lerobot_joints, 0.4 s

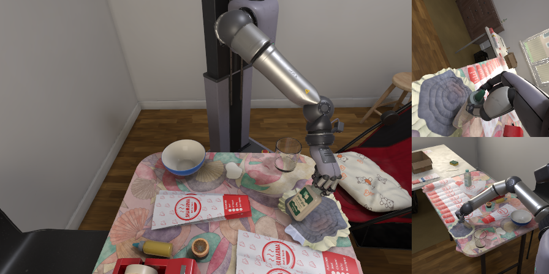R joints 119 42 26 81 -109 -42 78, 604 -360 102, -3 -17 -98, 88 -47 5, 15, tips 13 20 104, 12 57 105, 5 38 53, -8 36 47. Torso joints 716. Camera 735 -798 621, -62 44 -65, 63 77 -8
{"j1.pos": 118.7, "j2.pos": 41.9, "j3.pos": 26.1, "j4.pos": 80.6, "j5.pos": -109.5, "j6.pos": -42.0, "j7.pos": 77.7, "grip.pos": 18, "thumb_x.pos": 13.3, "thumb_y.pos": 19.9, "thumb_z.pos": 104.2, "index_x.pos": 12.4, "index_y.pos": 56.6, "index_z.pos": 104.8, "middle_x.pos": 5.3, "middle_y.pos": 37.6, "middle_z.pos": 52.8, "ring_x.pos": -8.5, "ring_y.pos": 36.2, "ring_z.pos": 47.0, "t1.pos": 715.6}

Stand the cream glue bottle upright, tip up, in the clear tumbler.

{"j1.pos": 143.1, "j2.pos": 61.0, "j3.pos": 22.2, "j4.pos": 102.2, "j5.pos": -104.6, "j6.pos": -43.8, "j7.pos": 62.5, "grip.pos": 0, "thumb_x.pos": 14.1, "thumb_y.pos": 35.8, "thumb_z.pos": 100.3, "index_x.pos": 14.8, "index_y.pos": 41.0, "index_z.pos": 100.1, "middle_x.pos": 5.3, "middle_y.pos": 37.7, "middle_z.pos": 52.8, "ring_x.pos": -8.5, "ring_y.pos": 36.3, "ring_z.pos": 46.9, "t1.pos": 716.0}
